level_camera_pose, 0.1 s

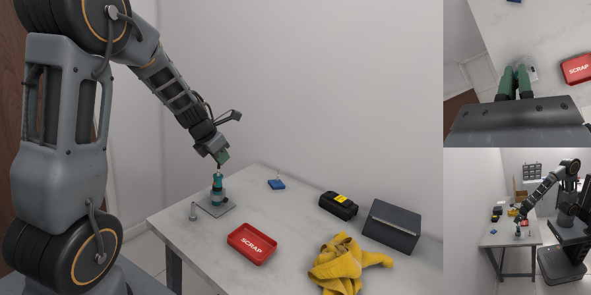R 22 324 661, 48 82 33, 57 0 -82, 9. Base. Camera 1317, 3 40 91, 100 -7 0
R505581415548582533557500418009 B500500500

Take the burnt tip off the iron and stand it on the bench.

R505580415548582533557500418000
